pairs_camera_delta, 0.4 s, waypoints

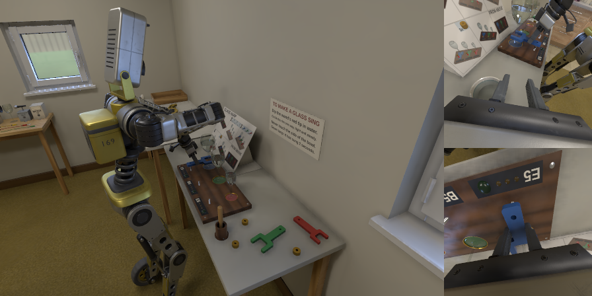R -146 75 1335, 34 77 54, -38 -41 83, 29. L -288 -90 1543, 55 74 -40, -80 31 -52, 35. Base. Camera 746, -5 -89 -46

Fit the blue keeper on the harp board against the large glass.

R: position x=+0 y=+7 z=+4 rotation rx=+0.2 ry=+0.0 rz=-0.1 grip=-11
